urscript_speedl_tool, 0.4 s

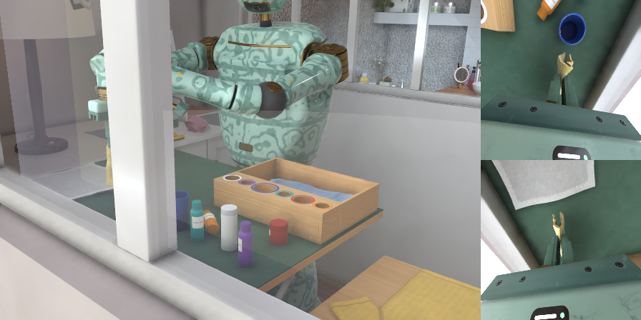R -339 358 1296, 0 100 0, 69 0 72, 6. L -205 360 1167, 0 100 1, -70 0 -72, 6. Base. Camera 517, 0 30 95, 100 -1 0

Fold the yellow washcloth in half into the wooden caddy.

speedl(in_tool([0.001, 0.036, -0.084, 0.00, 0.00, -0.03]), a=5) # right
rq_move(238) # right
speedl(in_tool([-0.002, -0.040, -0.083, 0.01, 0.01, -0.03]), a=5) # left
rq_move(246) # left
set_base([0.000, 0.000, 0.000])
